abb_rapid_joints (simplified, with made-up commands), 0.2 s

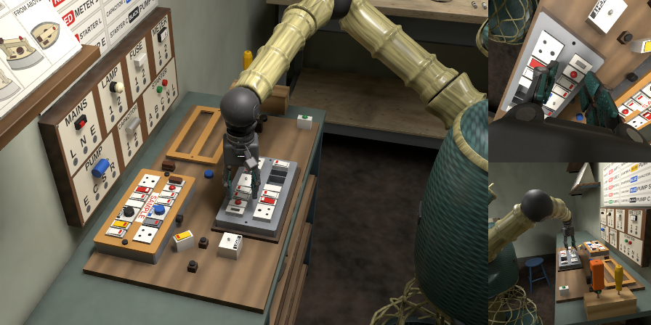R joints 120 22 73 108 -64 -77 -30, 625 69 115, -1 0 -100, 95 32 0, 49. Torso joints 468. Camera 329 1011 965, 23 -75 -62, -96 -29 -1
MoveAbsJ [120.4,22.4,72.5,108.4,-64.2,-77.2,-30.0], v10, fine, tool0;
g_MoveTo 48.9;
Set_torso [467.7];

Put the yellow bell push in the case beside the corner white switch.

MoveAbsJ [117.5,16.6,74.4,100.6,-65.0,-78.3,-40.8], v400, fine, tool0;
